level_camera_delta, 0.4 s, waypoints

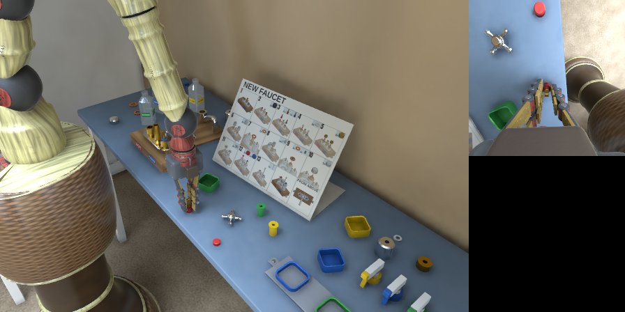R -136 775 832, 0 100 0, -84 0 -54, 16. Base. Camera 809, 0 59 81, 100 0 0

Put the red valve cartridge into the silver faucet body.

R491452520500484500494 B500500500
